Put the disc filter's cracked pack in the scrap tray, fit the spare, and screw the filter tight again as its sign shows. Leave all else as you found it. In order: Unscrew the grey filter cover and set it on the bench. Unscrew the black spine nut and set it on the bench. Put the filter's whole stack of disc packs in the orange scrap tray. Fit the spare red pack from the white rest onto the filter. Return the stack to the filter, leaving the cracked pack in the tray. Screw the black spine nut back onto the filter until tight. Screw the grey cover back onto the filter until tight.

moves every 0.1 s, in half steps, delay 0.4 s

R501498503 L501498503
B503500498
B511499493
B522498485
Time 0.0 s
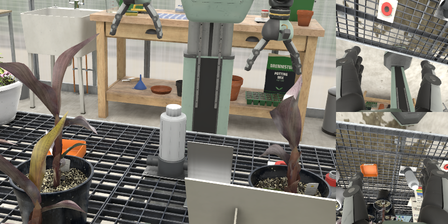C520 R476552578500600499600500496126t500425645i523574647m500574647r477574647e433462637 L582574563500600500400500503126t500576645i523426647m500426647r477426647e638477605

B532496479
B540495474
B545494470
B547494469
B546494469
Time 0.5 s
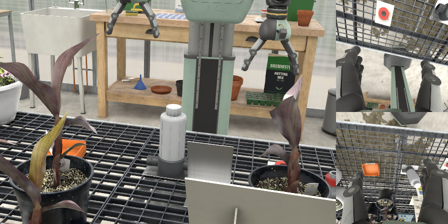C520 R471552573500600499600500492126t500425645i523574647m500574647r477574647e430463633 L576573554500600500400500507126t500576645i523426647m500426647r477426647e633477592

B543495471
B537496475
B529497480
B519498487
B509499493
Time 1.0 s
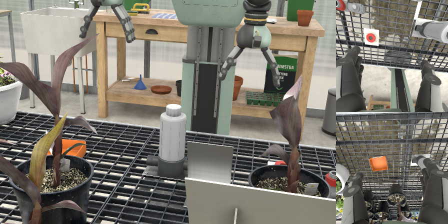C520 R452553557500600499598500481126t500425645i523574647m500574647r477574647e418462623 L554574526500600501402500519126t500576645i523426647m500426647r477426647e616476559

hold
hold
hold
hold
hold
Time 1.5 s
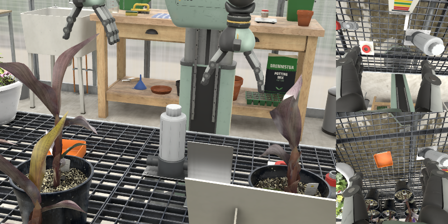C520 R444553553500600499597500477126t500425645i523574647m500574647r477574647e413462620 L545574517500600501403500523126t500576645i523426647m500426647r477426647e609476547

hold
hold
hold
hold
hold
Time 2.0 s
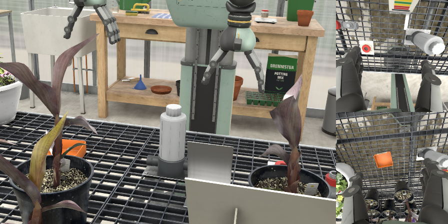C520 R444553553500600500597500477126t500425645i523574647m500574647r477574647e414463619 L545574517500600501403500523126t500576645i523426647m500426647r477426647e609477547

hold
R497498501500502500500
R494496504500504500500
R490494507497508501500e499496506
R485492509497510501500e499492513
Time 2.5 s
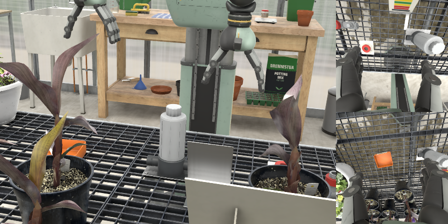C520 R444552553500600499597500477126t500425645i523574647m500574647r477574647e413462619 L545573517500600500403500523126t500576645i523426647m500426647r477426647e609477547

R481492509497514501500e500492515
R478490510496516500500e498492519
R475490513496518498500e496492524
R471488516496520498500e494492528
R468488517496524500500e493494530
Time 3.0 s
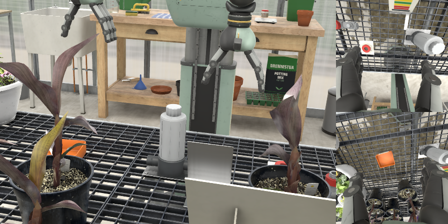C520 R440551554500600497594500467126t500425645i523574647m500574647r477574647e413461623 L545574517500600500403500523126t500576645i523426647m500426647r477426647e609477547

R468488518495526498500e493494534
R467488520493528497500e494494539
R466488522494530495500e494494543
R467488525494532495500e493496545
R469490525493534492500e492500547
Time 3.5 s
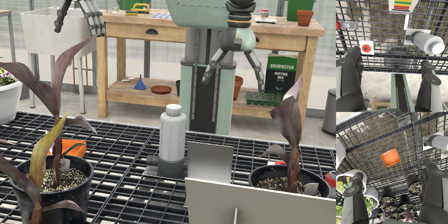C520 R431548558501600493585495448126t500425645i523574647m500574647r477574647e410460632 L545574517500600501403500523126t500576645i523426647m500426647r477426647e609477547

R468494527493536490500e491504549
R472496529494536489500e490508551
R476498529493536486500e490510551
R481500529492538483500e491514553
R486502527493538481500e490520552
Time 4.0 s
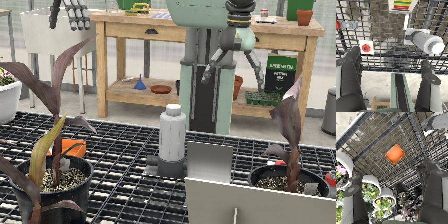C520 R423546563504599486566487426126t500425645i523574647m500574647r477574647e408460647 L545573517500600501403500523126t500576645i523426647m500426647r477426647e609477547

R493506525494538480500e489524550
R498508523493536477500e489528548
R504512520494536475500e488534545
R512512517494536473500e487540543
R521514512496534470500e486544540
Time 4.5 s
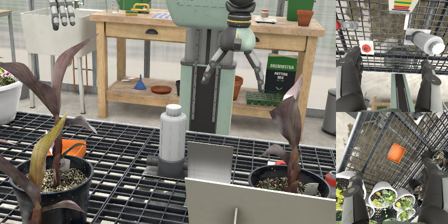C520 R418547570514596476533473410126t500425645i523574647m500574647r477574647e405465663 L545573517500600500403500523126t500576645i523426647m500426647r477426647e609477547

R529514509497532468500e487548534
R533516504498530466500
R541514497499528464500
R544516489499524462500e478570510
R548516482501520463500e475580497
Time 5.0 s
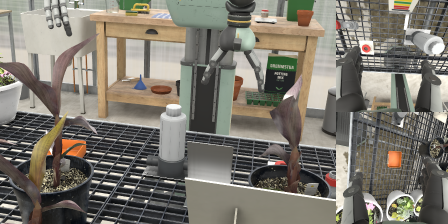C520 R422552573532587463490465407126t500425645i523574647m500574647r477574647e401476675 L545574517500600501403500523126t500576645i523426647m500426647r477426647e609477547

R551518475502514466500e475582482
R556522468506510468500e474584464
R562522460508506468500e476584445
R571522455510500472500e478582427
R576520453512494477500e482574413
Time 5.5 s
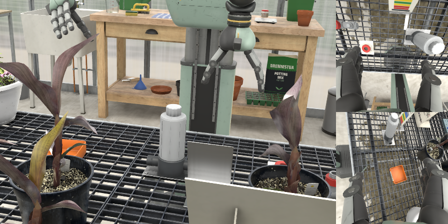C520 R433556569550575457464473411126t500425645i523574647m500574647r477574647e396495678 L545573517500600500403500523126t500576645i523426647m500426647r477426647e609477547

R582518454515492482500e489560403
R584512454514490489500e498542398
R589510459516486494500e503530385
R588510465515484500500e511514387
R584508470515484505500e518500387
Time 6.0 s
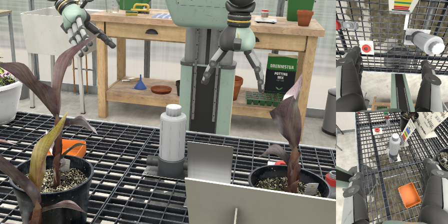C520 R452562557568565465460493409126t500425645i523574647m500574647r477574647e391514658 L545573517500600500403500523126t500576645i523426647m500426647r477426647e609477547

R577506475516486509500e524492392
R570504481515486516500e532480396
R563504482513486519500e537466398
R551504484512488521500e537454407
R543502487511490525500e542450416
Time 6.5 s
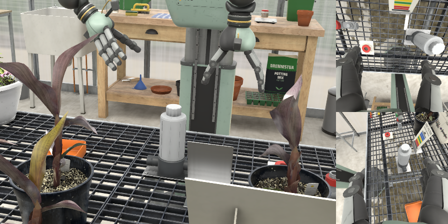C520 R475565547571569485473507404126t500425645i523574647m500574647r477574647e394517629 L545574517500600500403500523126t500576645i523426647m500426647r477426647e609477547

R534500489507492527500e547446425
R525500489507494529500e548444432
R516498490504496530500e550438442
R507498490504498530500e551442450
R501492487502498529500e553442456
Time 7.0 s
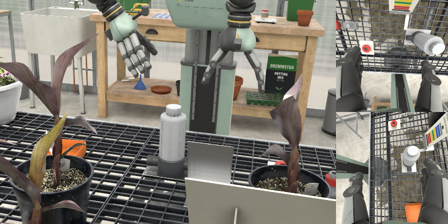C520 R488567543556583500481513403126t500425645i523574647m500574647r477574647e405505605 L545573517500600501403500523126t500576645i523426647m500426647r477426647e609477547

R495492487500500529500e549446465
R491490487498500528500e548448471
R487488490499502526500e546452477
R487486490498502523500e544456480
R487486490497502521500e540460485
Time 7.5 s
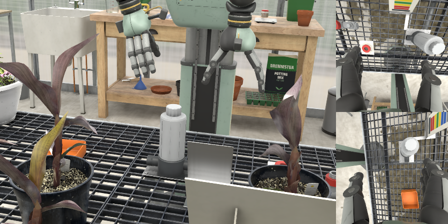C520 R488566539528596504479510403126t500425645i523574647m500574647r477574647e418489593 L545573517500600501403500523126t500576645i523426647m500426647r477426647e609476547

R485486489497502521500e536466488
R486486492496502518500e533470491
R489488495498502514500e527476493
R491490496497502512500e522482495
R493490497499502508500
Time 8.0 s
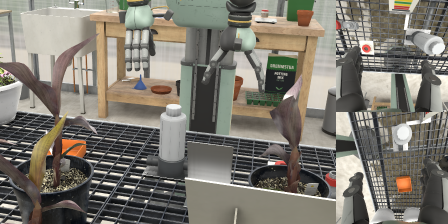C520 R484563536510599502476505403126t500425645i523574647m500574647r477574647e429477589 L545573517500600500403500523126t500576645i523426647m500426647r477426647e609477547

R496494500499502506500
R497496501
hold
hold
hold
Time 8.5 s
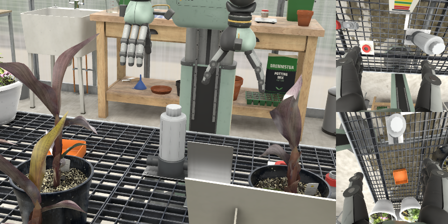C520 R482561534500600500474500404126t500425645i523574647m500574647r477574647e434473588 L545573517500600500403500523126t500576645i523426647m500426647r477426647e609477547

hold
hold
R502498505
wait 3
Li500498499r500498499
Li500490495r500490495
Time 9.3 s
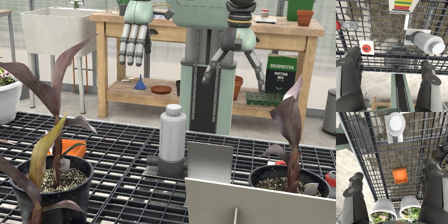C520 R482561534500600500474500404126t500425645i523574647m500574647r477574647e434473588 L545573517500600501403500523126t500576645i523426647m500426647r477426647e609477547

Li500486493r500486493
Li500481489r500481489
Li500485491r500485491
Li500488492r500488492
Li500491493r500491493
Li500494495r500494495
hold
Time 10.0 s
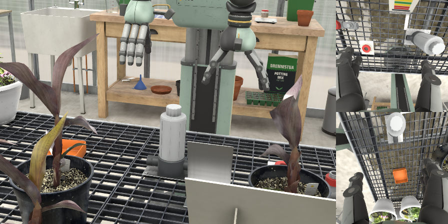C520 R482561534500600500474500404126t500425645i523574647m500574647r477574647e434473588 L545574517500600501403500523126t500576645i523409638m500426647r477409638e609477547

R505502498498500499500t500503500i500496500m500496500r500496500e508496497 L509502504t500496500m500504500
R517508492t500507500i500493500m500493500r500493500e519490493 L521506507t500493500m500508500
R532518483t500510500i500491500m500491500r500491500e536496479 L538512513t500490500m500510500
R547526473t500510500i500490500m500490500r500490500e546510466 L559520516t500489500m500510500
R560536464t500509500i500491500m500491500r500491500e559524456 L577528519t500491500m500510500
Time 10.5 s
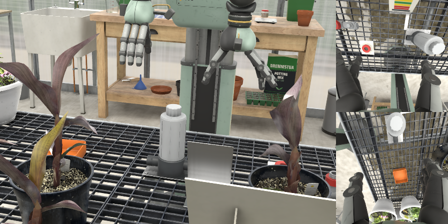C520 R482561534500600500474500404126t500425645i523573647m500573647r477573647e434472588 L545574517500600500403500523126t500575645i523398630m500426647r477398630e609477547

R568542456i500496499m500496499r500496499e569536450 L587530522t500492500m500510500
R566542460t500502500i500501500m500501500r500501500e564542454 L584528523t500494500m500511500
R560536464t500505501i500496500m500496500r500496500 L573526522t500494499m500511500
R545530472t500497499i500498500m500498500r500498500 L559522520t500493499m500504500
R530518483t500500499 L540512514t500493499m500504500
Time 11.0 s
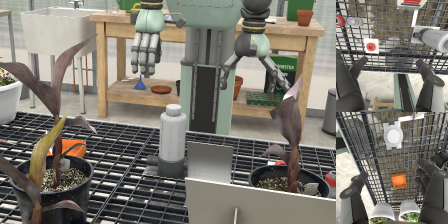C520 R496569525500600500474500404102t500439646i523559647m500559647r477559647e448476579 L563580521500600500403500523100t500561646i523398629m500443647r477398629e625480551

R515510491t500505500i500497500m500497500r500497500 L520506509t500496500m500501500
Rt500518501i500491501m500491501r500491501 Lt500494501i500502502m500517499r500502502
Rt500501500i500499500m500499500r500499500 L498498504t500501500i500500499m500501500r500500499
Rt500496499i500504500m500504500r500504500 Lt500499500
Lt500497500m500499500
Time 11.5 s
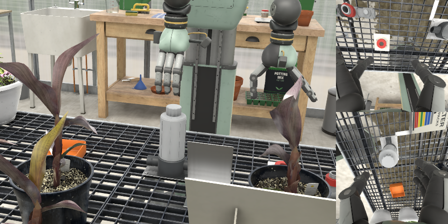C520 R507577518500600500474500404098t500440645i523556647m500556647r477556647e460482572 L577585525500600500403500523082t500552645i523398629m500453647r477398629e637484556

Lm500497500
Lt500497500i500498498r500498498
L498496504
Li500498498r500498498
hold
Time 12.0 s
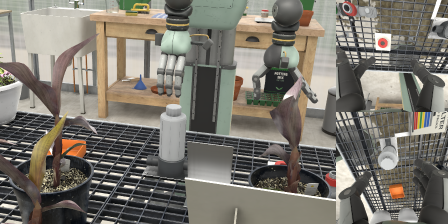C520 R507577518500600500474500404097t500442645i523557647m500557647r477557647e460482572 L577585525500600500403500523075t500550645i523401633m500457647r477401633e637484556

L498498504i500498498r500498498
hold
R498500504t500504500i500499500m500499500r500499500
R499510506500504500500t500508500i500496500m500496500r500496500
R500522511500506500500t500511500i500492500m500492500r500492500
R500538515500510500500t500510500i500490500m500490500r500490500
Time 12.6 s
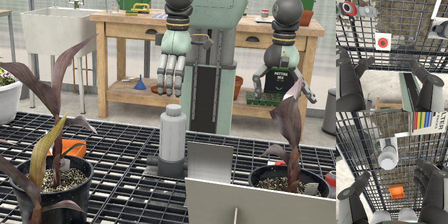C520 R507577518500600500474500404099t500441645i523557647m500557647r477557647e460482572 L577585525500600500403500523076t500548645i523404635m500454647r477404635e637484556

R499550517499514497500i500489500m500489500r500489500e483554488
R500556515498516499500t500504500i500489500m500489500r500489500e478582486
R499554513500516500500t500504500i500489500m500489500r500489500e480598487
R498542510500512500500t500505500i500489500m500489500r500489500e491578491
R499528506500508500500t500507500i500488500m500488500r500488500e495554496
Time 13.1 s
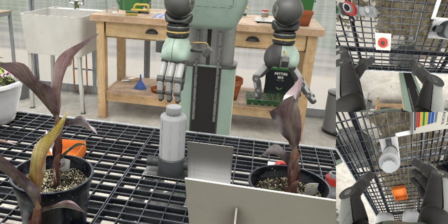C520 R507585520501600500467500406077t500452645i523547647m500547647r477547647e458489571 L577585525500600500403500523076t500548645i523405635m500454647r477405635e637484556

R500512504t500508500i500488500m500488500r500488500
Rt500510500i500488500m500488500r500488500
R498498504500498500500t500511500i500494500m500494500r500494500
Rt500512500i500494500m500499500r500494500
Rt500512500
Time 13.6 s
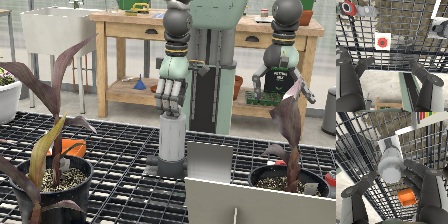C520 R507595522501600500457500410053t500459645i523530647m500530647r477530647e454506569 L577585525500600500403500523076t500548645i523405635m500454647r477405635e637484556

R499498506500496500500t500503499i500497499m500495499r500497499
R499498506500484500500t500512496i500493498m500488497r500493498
R499498506498466499500t500523490i500487495m500481494r500487495e504488500
R499498506498438499500t500528487i500485494m500477492r500485494
R498498504500412500500m500476492
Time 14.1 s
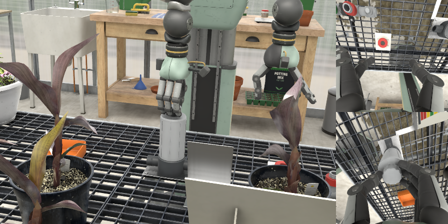C520 R507595522501600500459500409038t500472645i523521647m500528648r477521647e454506569 L577585525500600500403500523076t500548645i523405635m500454647r477405635e637484556

R497496503500396500500t500529487i500491498m500472491r500484495 L498498504
R495496502501386498500i500492498e508470501
R496496500501384498500i500493498
R494496499500382500500
R495496498500380500500t500528488i500494498r500485495e517468501
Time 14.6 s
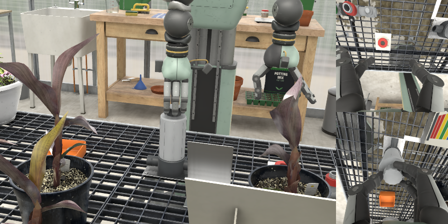C520 R507595522500600500532500405035t500475644i523511644m500527647r477517645e454502569 L577585525500600500403500523076t500548645i523405635m500454647r477405635e637484556

R495496496500382500500
R497496497498382499500t500526489i500495498m500474492r500486495
R498496495498382499500r500487495e523468502
R498496495500382500500t500525490
R501496494500382500500i500496498
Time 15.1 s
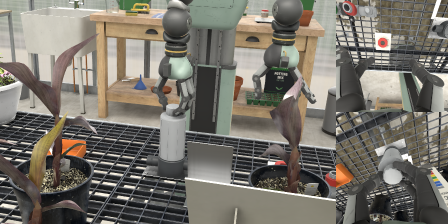C520 R507595522501600500597500475035t500475644i523510644m500527647r477516646e457493570 L577585525500600500403500523076t500548645i523405635m500454647r477405635e637484556

R501496494498382499500
R502496495498382499500e531468505
R503496497498384499500
R503496497498384499500
R505496498498386499500e521486503
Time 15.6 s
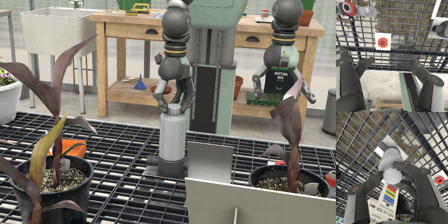C520 R507594522501600501566499575035t500475644i523511644m500528648r477517646e462485571 L577585525500600500403500523076t500548645i523405635m500454647r477405635e637484556

R504496500498388499500e511496500
R506496501499386497500e504500500
R505496502499388497500e503502499
R505496502498386499500e503502499
R505496504498386499500e503502499
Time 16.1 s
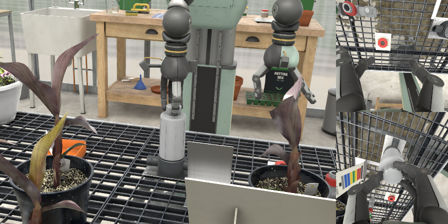C520 R507594521500600500456500590035t500475644i523511644m500528648r477517646e468479572 L577585525500600500403500523076t500548645i523405635m500454647r477405635e637484556

R504496506499388497500e504500500
R504496506499388497500e502498501
R501496507499386497500e503500499
R501496507499388497500e504498500
R499496506501388498500
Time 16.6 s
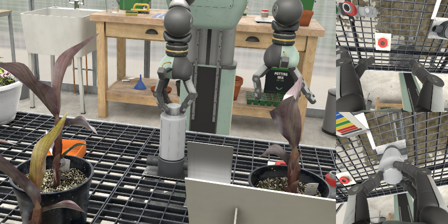C520 R508594521500600500402500517035t500475644i523511644m500528648r477517646e468478573 L577585525500600500403500523076t500548645i523405635m500454647r477405635e637484556

R497496507501384498500
R497496507498394499500
R495496506498406499500
R496496505501438498500e528486506
R496496505503472499500t500524491i500496499m500474491
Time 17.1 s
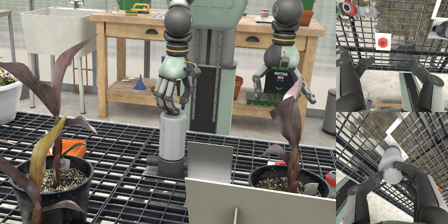C520 R508594522500600500437500422035t500475644i523511644m500527648r477517646e472475574 L577585525500600500403500523076t500548645i523405635m500454647r477405635e637484556

hold
hold
Rt500517494i500497499m500481495r500490497
R495496502t500505499i500499500m500494499r500497499
Rt500499500i500501500m500501500r500501500
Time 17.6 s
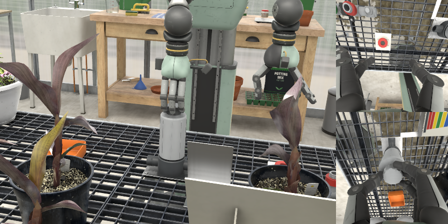C520 R508594522500600500481500402035t500474644i523511644m500527647r477517646e477471575 L577585525500600500403500523076t500548645i523405635m500454647r477405635e637484556

R495496502500506500500
R496498500500518500500i500502500m500501500r500501500
R496498500500534500500t500500499m500501500r500501500
R496498500500560500500t500498500i500504500m500503500r500503500
R496498500500586500500t500493500i500513501m500505499r500510500e458536486
R499500502500602500500t500489500i500522501m500506499r500514500e441556480
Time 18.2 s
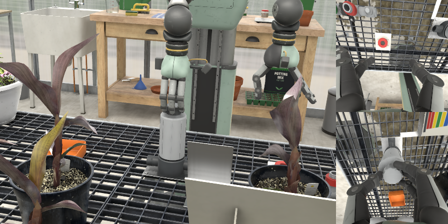C520 R508594522500600500476500403040t500472644i523512644m500529648r477518646e476471575 L577585525500600500403500523076t500548645i523405635m500454647r477405635e637484556

R499500502500612500500t500489500i500521501m500504499e441568480
R499500502499618502500t500495500i500511501m500501499r500507500
R500500504501616503500t500500501i500503501
R503498503500614500500t500503500m500499500
R500498504500616500500
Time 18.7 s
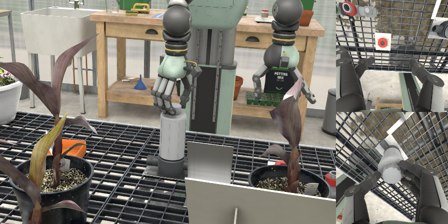C520 R507594521501600500413501451054t500463644i523531645m500535647r477531646e464481572 L577585525500600500403500523076t500548645i523405635m500454647r477405635e637484556

R498498504500616500500t500502500
R497498501500616500500
R497500501500618500500e498526495
R500500504502618501500
R500498504502618501500
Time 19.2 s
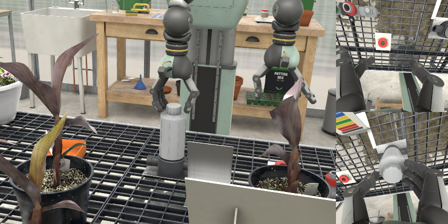C520 R507594522501600500416501554053t500463645i523534646m500534647r477533646e458491570 L577585525500600500403500523076t500548645i523405635m500454647r477405635e637484556

R499498502500618500500e499516497
R497498501499618502500
R498498504500614500500e505502498
R500500504500616500500e505502498
R499496502500616500500e505502498
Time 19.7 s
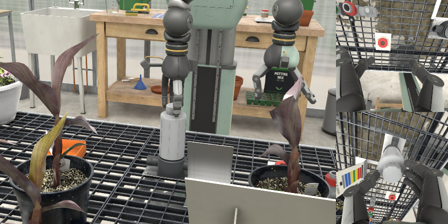C520 R507594522501600500512500599052t500464645i523534646m500534647r477533646e456497570 L577585525500600500403500523076t500548645i523405635m500454647r477405635e637484556

R499498502500618500500e505502498
R497498503500618500500e507496499
R498498504500616500500e505504498
R498498504500616500500e505502498
R498500504500616500500e503502499
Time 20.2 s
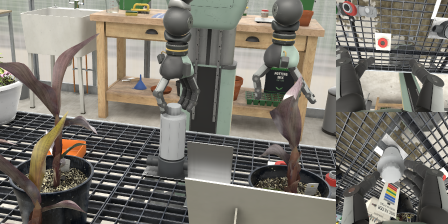C520 R507594522500600500594500535052t500464645i523534646m500534647r477533646e456497570 L577585525500600500403500523076t500548645i523405635m500454647r477405635e637484556

R499498502500618500500e505504498
R499498502500616500500e503504499
R498498504500616500500e503502499
R498498504500616500500
R498498504500612500500e499520497
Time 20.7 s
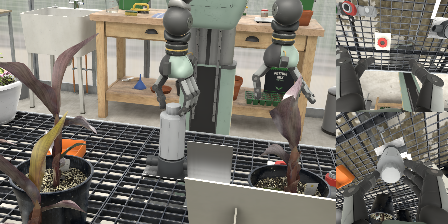C520 R507594521500600500566500425052t500464645i523534646m500534647r477533646e456497570 L577585525500600500403500523076t500548645i523405635m500454647r477405635e637484556

R498500504500590500500
R499498502500570500500e501512498
R501498503500554500500e495534498
R498498504500530500500
hold
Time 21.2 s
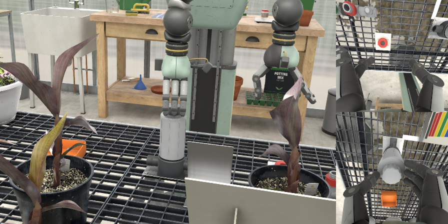C520 R507594522500600500482500402052t500464645i523534646m500534647r477533646e455500569 L577585525500600500403500523076t500548645i523405635m500454647r477405635e637484556

R499498502
hold
Rt500502500i500498500m500498500r500498500
Rt500505500i500495500m500494500r500495500
Rt500509500i500492500m500491500r500492500
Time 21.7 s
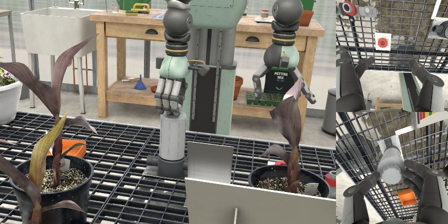C520 R507594522500600500457500409052t500464645i523534646m500534647r477533646e454505569 L577585525500600500403500523076t500548645i523405635m500454647r477405635e637484556

Rt500511500i500489500m500489500r500490500
R498498504500498500500t500502500i500499500m500499500r500500501
Rt500503499i500500499m500498499r500500499
R498498504500496500500t500509497i500499499m500495498r500498499
R498498504500484500500t500513496i500495499m500492498r500494498
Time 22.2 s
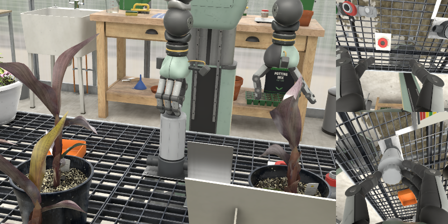C520 R507594522500600500458500409038t500471645i523525646m500527647r477525646e454505569 L577585525500600500403500523076t500548645i523405635m500454647r477405635e637484556

R498498504498466499500
R498496504498438499500t500513496i500494499m500489497r500494499
R497496503500412500500m500488498e506478501
R496496500500394500500t500513497
R496496500500386500500i500498500m500487498
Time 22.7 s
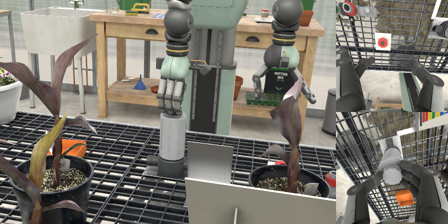C520 R508594522500600500470500405037t500473644i523523645m500528647r477522645e454504569 L577585525500600500403500523076t500548645i523405635m500454647r477405635e637484556

R496496500500384500500t500514496m500487497e510466502
R496498498499382497500
R496498498499384497500
R497496497500382500500
R497498497500382500500e523466502
